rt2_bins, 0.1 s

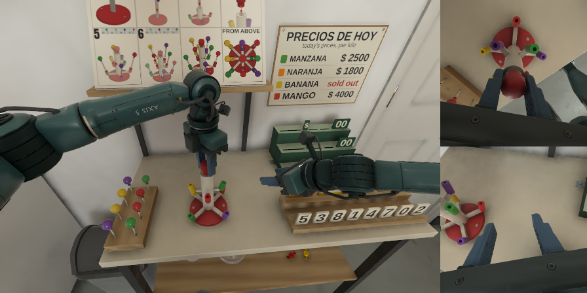R 474 -184 136, 66 39 -64, 51 -86 0, 52. L 481 -2 177, 1 -1 -100, -80 -60 0, 30. Base. Head -5 35. Camera 117 -8 500, 81 -7 -58, -8 -100 0

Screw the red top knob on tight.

0 128 128 128 128 128 128 135 128 128 128 128 129 86 196 128 128 128 128 128
